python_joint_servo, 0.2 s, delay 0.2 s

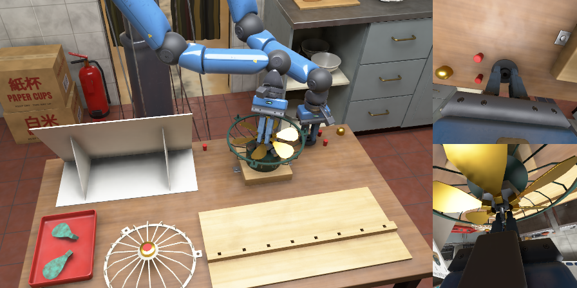R joints -40 27 68 -36 -97 -88, 555 10 143, 33 -47 -81, 83 56 2, 11. L joints 2 19 68 0 -87 150, 547 233 29, -1 0 -100, -47 -88 1, 22. Torso joints 835. Base. Camera 1167 -622 901, -60 45 -67, 61 80 -1
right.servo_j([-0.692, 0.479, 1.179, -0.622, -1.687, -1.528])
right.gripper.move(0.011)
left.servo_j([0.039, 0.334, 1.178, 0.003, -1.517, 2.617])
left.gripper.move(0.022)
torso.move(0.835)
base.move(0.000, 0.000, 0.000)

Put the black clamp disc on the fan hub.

right.servo_j([-0.692, 0.479, 1.181, -0.621, -1.689, -1.529])
right.gripper.move(0.056)
left.servo_j([0.039, 0.333, 1.180, 0.003, -1.518, 2.617])
left.gripper.move(0.000)
